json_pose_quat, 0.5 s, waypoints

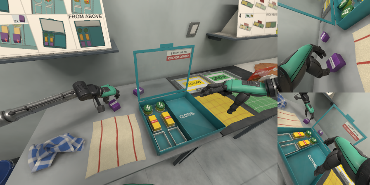R 421 -328 201, 16 20 -97, 63 74 25, 96, tips 15 -12 123, 23 106 124, 6 106 125, -10 40 66, -21 39 60. L 561 168 77, 33 14 -93, -66 74 -13, 44, tips 15 -17 124, 24 -76 125, 6 -77 125, -10 -40 66, -21 -39 59. Base. Head 0 33. Camera 150 0 491, 76 0 -66, 0 -100 0
{"right": {"position": [0.421, -0.328, 0.201], "rotation": [0.042, 0.341, 0.931, 0.121], "gripper": 0.096, "thumb": [0.015, -0.012, 0.123], "index": [0.023, 0.106, 0.124], "middle": [0.006, 0.106, 0.125], "ring": [-0.010, 0.040, 0.066], "little": [-0.021, 0.039, 0.060]}, "left": {"position": [0.561, 0.168, 0.077], "rotation": [0.184, -0.358, 0.916, 0.003], "gripper": 0.044, "thumb": [0.015, -0.017, 0.124], "index": [0.024, -0.076, 0.125], "middle": [0.006, -0.077, 0.125], "ring": [-0.010, -0.040, 0.066], "little": [-0.021, -0.039, 0.059]}, "base": [0.000, 0.000, 0.000], "head": [0.002, 0.575]}

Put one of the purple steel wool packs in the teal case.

{"right": {"position": [0.421, -0.327, 0.201]}, "left": {"position": [0.561, 0.163, 0.057], "rotation": [0.188, -0.358, 0.915, 0.002], "gripper": 0.070, "thumb": [0.015, -0.004, 0.124], "index": [0.024, -0.089, 0.125], "middle": [0.006, -0.089, 0.125], "ring": [-0.010, -0.040, 0.065]}}
